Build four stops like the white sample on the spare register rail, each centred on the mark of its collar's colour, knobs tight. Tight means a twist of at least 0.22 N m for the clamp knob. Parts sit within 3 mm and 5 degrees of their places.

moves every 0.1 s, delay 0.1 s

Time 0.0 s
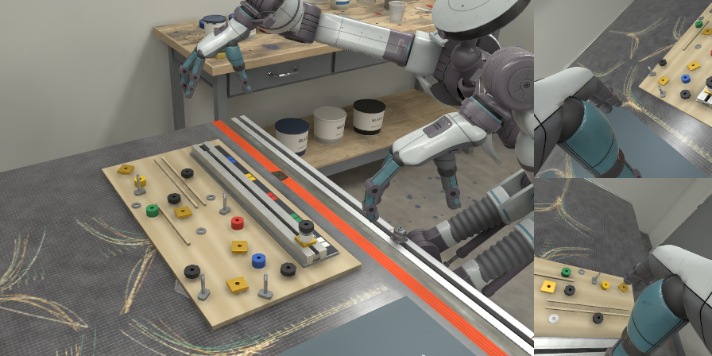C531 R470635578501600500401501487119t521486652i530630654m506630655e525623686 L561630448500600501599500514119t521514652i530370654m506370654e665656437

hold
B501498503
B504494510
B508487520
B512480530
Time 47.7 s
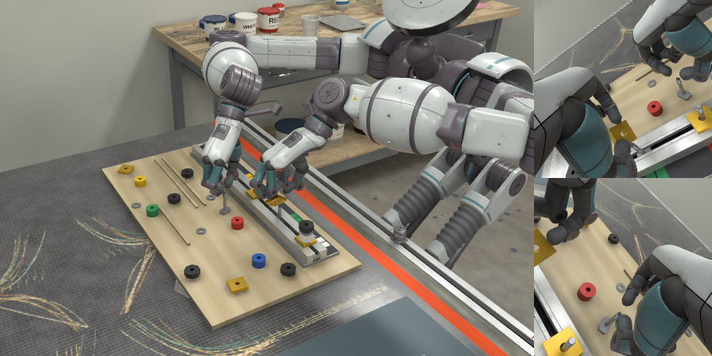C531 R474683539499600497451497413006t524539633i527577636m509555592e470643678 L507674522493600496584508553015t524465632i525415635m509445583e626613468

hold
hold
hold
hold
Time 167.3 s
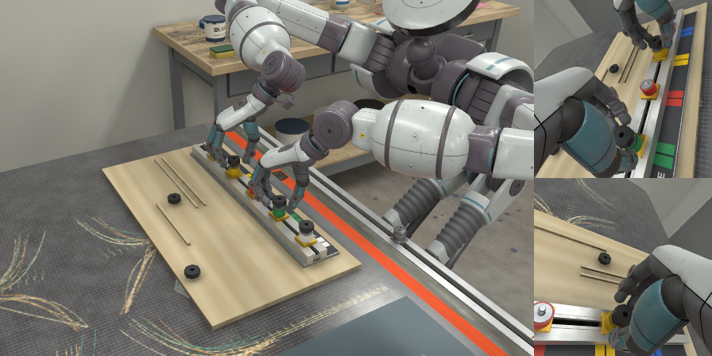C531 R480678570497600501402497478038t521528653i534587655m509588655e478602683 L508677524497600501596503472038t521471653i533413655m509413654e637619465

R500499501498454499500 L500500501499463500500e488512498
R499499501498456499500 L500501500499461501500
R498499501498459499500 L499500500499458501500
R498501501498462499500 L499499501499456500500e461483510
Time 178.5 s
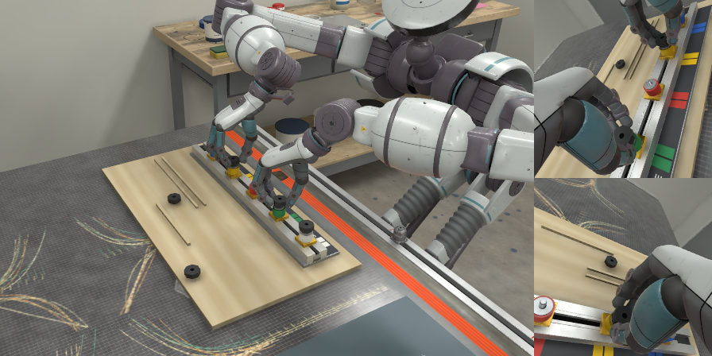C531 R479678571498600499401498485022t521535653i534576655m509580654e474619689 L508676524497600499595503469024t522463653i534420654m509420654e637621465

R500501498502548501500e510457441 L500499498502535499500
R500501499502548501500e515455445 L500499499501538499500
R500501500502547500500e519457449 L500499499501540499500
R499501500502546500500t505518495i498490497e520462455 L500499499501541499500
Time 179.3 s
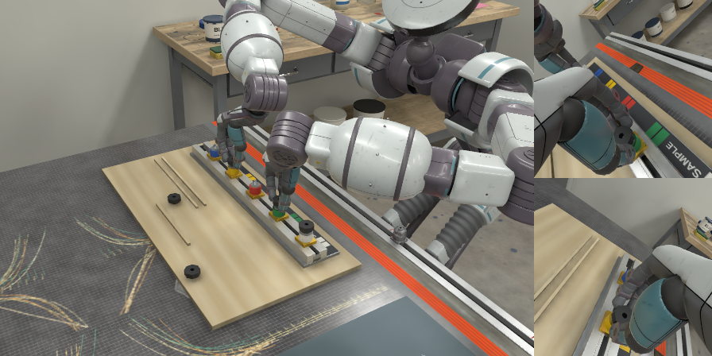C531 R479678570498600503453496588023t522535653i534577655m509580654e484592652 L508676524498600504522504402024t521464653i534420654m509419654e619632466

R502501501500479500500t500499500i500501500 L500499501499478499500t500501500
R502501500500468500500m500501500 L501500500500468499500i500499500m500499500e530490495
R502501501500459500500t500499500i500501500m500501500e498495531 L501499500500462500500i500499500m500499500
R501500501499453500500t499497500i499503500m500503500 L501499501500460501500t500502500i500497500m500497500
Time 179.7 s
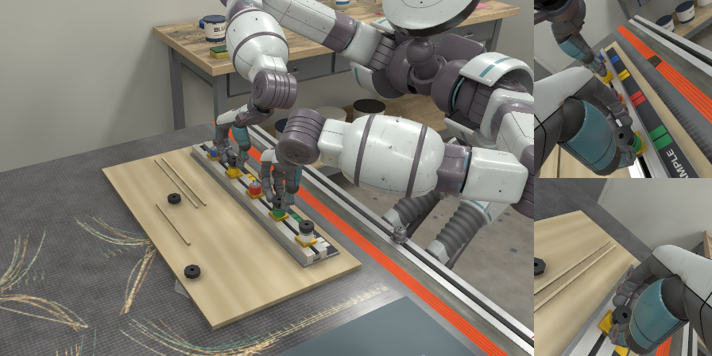C531 R479678570498600504427496568027t522533653i535579655m509582654e484591655 L508676524499600503553503415028t521466653i534418655m509417654e624630465

R501499502499450500500t499494500i499508500m500506500e491510553 L501499502500460501500t500504500i499495500m500496500
R501500502499450500500i499508500m500505500e485530559 L501500502500462501500i500497500
R500500502499450500500t500499500i500504500m500502500e485541563 L500500502500464501500t500502500
R499501502499451500500 L500501501500466501500t500501500
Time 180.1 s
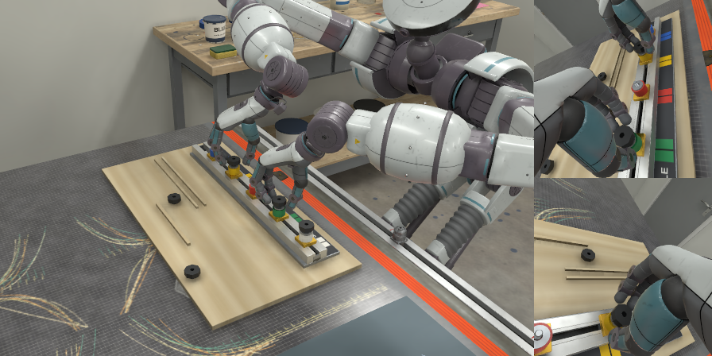C531 R480678571497600502400497504039t521527653i534587655m509587655e481595674 L508676524498600501590502456036t521469653i534413655m509413654e635623465

R499500502498452499500e499527562 L500500501500466501500e502503500
R500499501498454499500 L501500501499464501500t501501500i499500500e492518497
R500499501498455499500e505523550 L501500501499462501500
R499501501498457499500 L499500501499459501500e474499503
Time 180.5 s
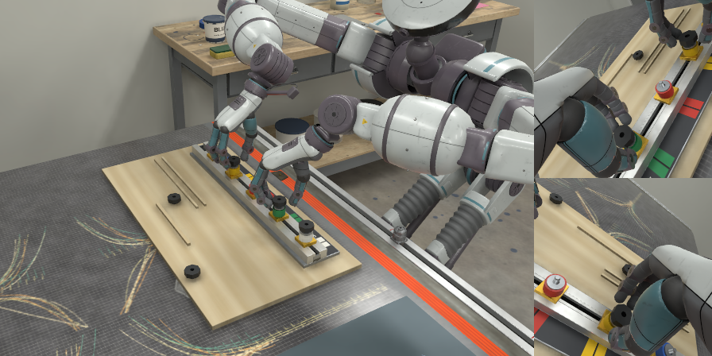C531 R480678571497600500420498440037t521529653i534587655m509587654e479607698 L508676524497600500600503505036t521470653i534413655m509413654e636623464

R498499501498460499500 L498499502499457500500
R498500501498462499500 L499502503499455500500e454486511
R498500501498464499500 L498500502499453500500
R498500501499466499500 L498500501498452500500e444483518
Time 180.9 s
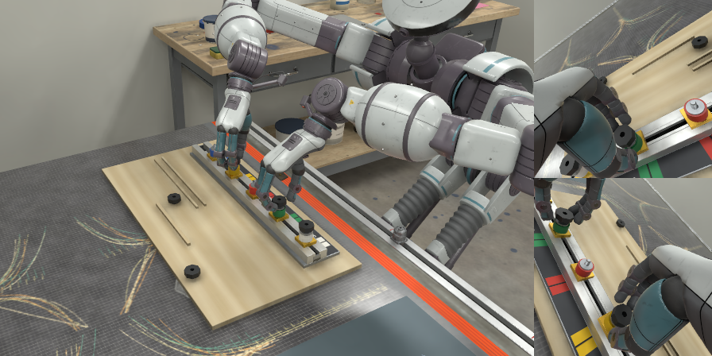C531 R480678571498600499466498406037t521529653i534587655m509587654e480615711 L508676524497600499578503563037t522470653i533413655m509413654e623621467

R498500500499467499500 L499501501498453499500
R499500499499467498500e495517495 L498500501498454499500e446483524
R499500500499466498500 L498500502499454498500e452463531
R499500500500463499500 L498500501499454498500e458452536
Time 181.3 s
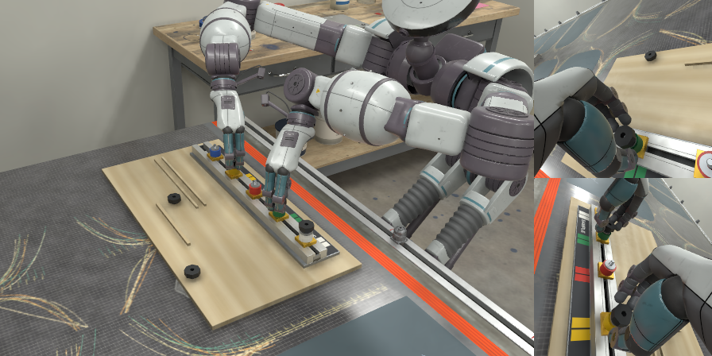C531 R479679571500600497513497401037t521529653i534587655m509587654e479621712 L508677524498600497522503598037t522470653i533413655m509413654e602615474

R499500500500461499500t500502500i500498500m500499500 L499498501498454499500t500499500i500502500m500501500e463457536
R500501499500460499500t500506500i500494500m500495500 L499499500498456499500t500495500i500505500m500505500e469462535
R499500498500461499500i500494500 L499500499499459499500i500505500e474472530
R500500499501468499500t500505500i500494500m500495500 L499500499500467499500t500496500i500505500m500505500e481481523
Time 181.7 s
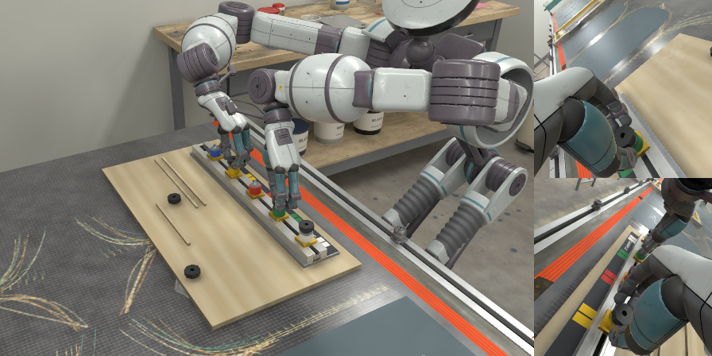C531 R479678571502600497564496423030t521532653i534583655m509584655e475628703 L508676525501600496459504591031t522467653i533417655m509416654e587598488

R500499499501477499500t500504500i500497500m500495500 L499500499500477499500t499500500i500505500m500505500e488483518
R501499499501488500500t500499500i500499500m500495500 L500499500500488499500t500501500i500500499m500505500
R500500500t500506499i499495499m500498499 L500499500t501500500i500501500m500501500
R500500500501499500500t500513497i499492498m500497498 L500500500500499500500t502492498i500504499m500502499
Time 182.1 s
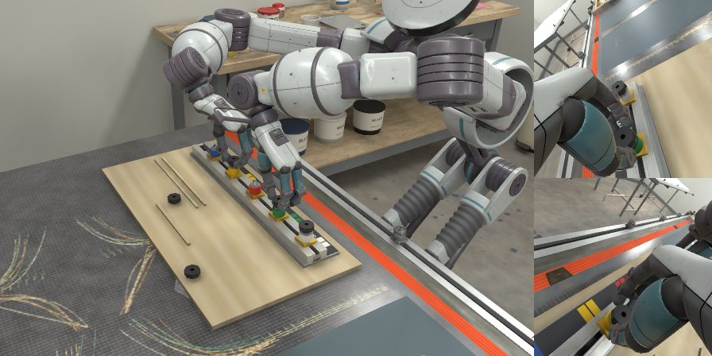C531 R479678571503600498582496443026t522533654i534580655m509580655e473631692 L508676524503600497435504576028t521468653i534419654m509421655e582591495

Rt500514496m500497498 Lt502486497i499507499m500504498
Rt501514496i499491497m500495498 Lt502486497i499507498
Ri499491498 Li499507498m499505498
Rt501513497m499494498
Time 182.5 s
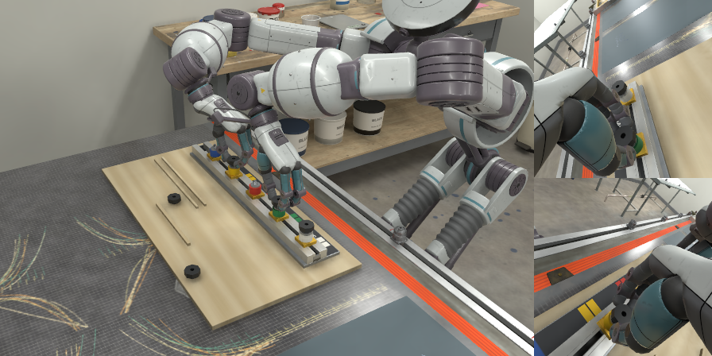C531 R479678571504600499583496444024t522535653i534580655m509580654e473631692 L507676524502600497435504576025t521466653i534420655m509421654e582591495

R500500500500505500500 L500500500500505500500
R500500501500516500500 L501500500500516500500m500505498
R500500501500528500500 L502500500500529500500e516493493
R501500502499539501500t501514496 L502500500500541501500t501487497i499508498
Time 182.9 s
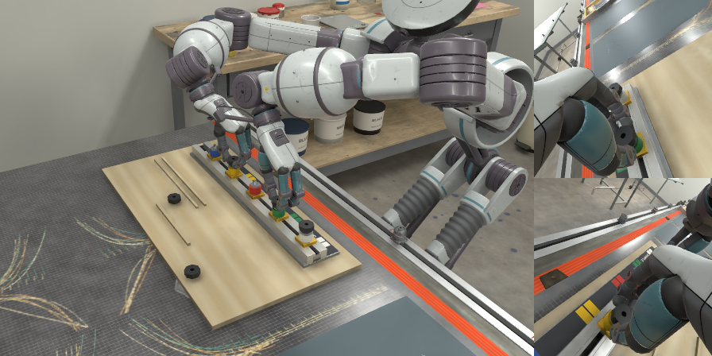C531 R479678571503600499573497432024t521535653i535579655m509580654e473631695 L507676524502600497447504585025t521466653i534420655m509422654e583591495

R501500502499543501500t502517496i498490497m500493498e513483539 L502500500500547501500t501484496i499509498m500505498e533496482
R501500501499541500500t503518495m500492497 L502500499500549501500t501483495i499510497m500506497e539511472
R500500500499538500500i498489497 L501500499500549501500e543529463
R500500500499536501500 L501500498501548501500e548544458
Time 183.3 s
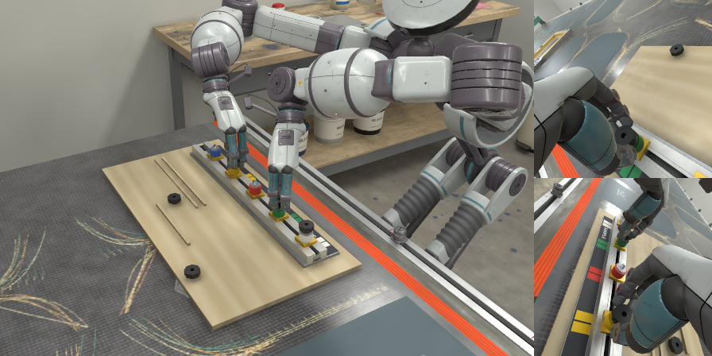C531 R479679571502600498523498403024t521535653i534579655m509580654e477624708 L508676524500600496511504599024t522465653i534420655m509422654e595591487

R501499500499535501500t503519495 L501500498501548501500t500483496e552548460
R501500501499534501500e504491504 L501500498501547501500
R501500501500534501500e498507500 L501500499501546501500
R500500501500535501500e492522492 L501500500501546501500
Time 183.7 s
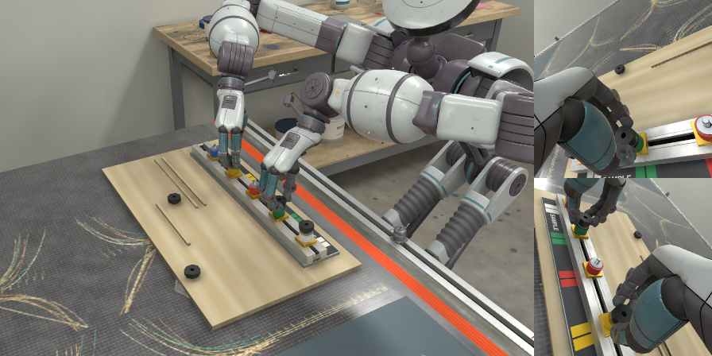C531 R479678572500600498468498405024t521535653i534579655m509580654e480618713 L508677524499600497577503564024t521465653i534420655m509422654e620609470

R500500500500538501500e490520483 L500500499501544502500
R500500499500541501500 L500500499502542502500
R501500499501544501500 L501500499502540501500
R500499498501546501500 L500499499502538501500e520513495
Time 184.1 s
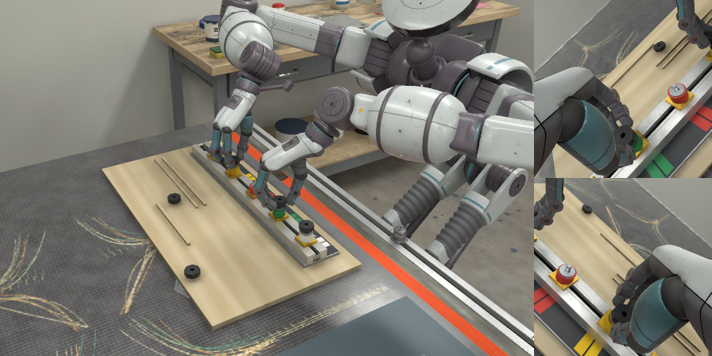C531 R479679572499600498426498432024t521535653i534579655m509579654e477623707 L508677524497600498599503515024t520465653i534420654m509421654e632616466

R500499499501547501500 L500499499502536500500
R500499499502548501500e494483439 L500500499502534500500
R501500499502548501500e499477437 L499500499502534500500
R502500498502548501500e507461438 L499499500501535500500
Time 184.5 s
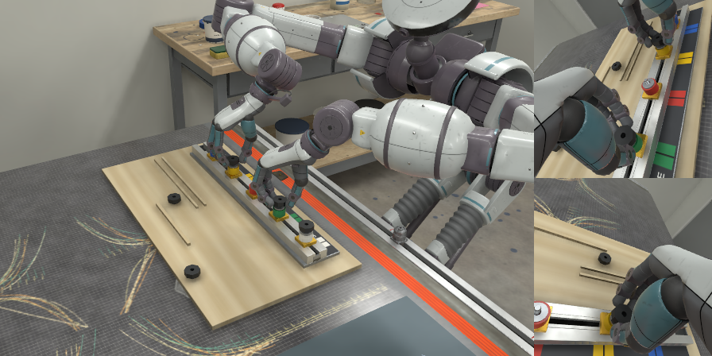C531 R479679571498600499400498494024t521535653i534579655m509580654e474618687 L508677524497600500593503464024t520465653i534420654m509421654e637621465

R501500498503548501500e513453442 L500499500501536500500
R500500499503548500500e516457446 L500499500501538500500
R500500499502547500500t504518495e518464450 L499500500501541500500
R500499499502544500500e518469457 L499500500500541499500
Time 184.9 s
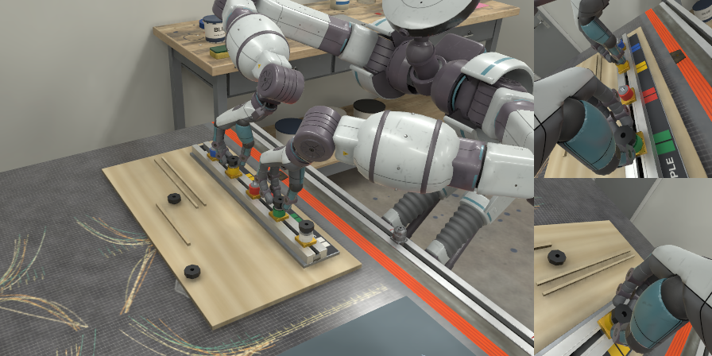C531 R479678571498600501419498559024t521535653i534579655m509580654e478602665 L508677524497600502561503421024t520464653i534420655m509421654e631627464

R500499499502540500500m500493498e517474464 L499499501500538499500t502485496i498511497m500507498
R500499499502525500500t502508498i499495498m500497499e512483477 L500499501500524499500t501493498i499505499m500503499
R501499499501505500500t499500500i500499500m499500500 L501499500500505499500t501500500i501500500m500500499
R502499500500486500500i500501500m500501500 L502499500500486499500t499500500i500499500m500499500
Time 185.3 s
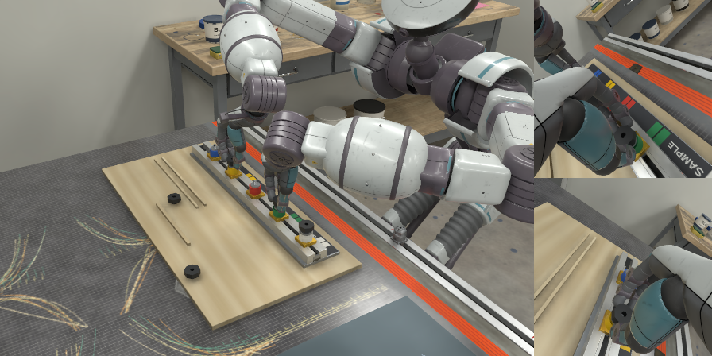C531 R479678571498600504453496588025t521535653i534580655m509580654e485591651 L507676524499600504522504403025t521465653i534419655m509421654e617631466

R502500500500473500500t500499500 L502499501499473500500t500501500m500499500
R501500500500463500500i500501500m500501500e499495525 L502500500499464500500i500499500e535490495
R501500501500456500500t500499500i500501500m500502500 L501500500500460501500t501501500i500498500m500499500
R501500501500452500500t500495500i500505500m500505500 L501500501500460501500t501504500i500495500m500495500e532484498
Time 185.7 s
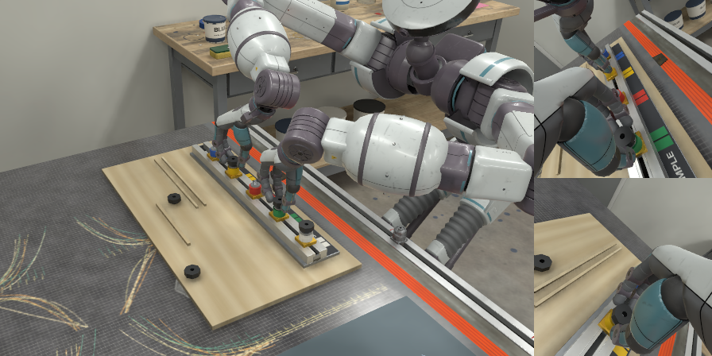C531 R479678571497600503421496561028t520533653i535582656m509582655e484590657 L508677524499600502558502419029t520467653i535418655m509418654e626629465

R501500501499451500500i499507499m500507499e486524554 L501499501500462501500m500494500
R500500502499452499500t501497500i499504499m500505500e481543562 L501499501500464501500t501503500i499497500
R498501503499453499500m500501500 L500501502500465501500m500499500
R498500502499453500500e497526562 L499500502500466501500e506492500
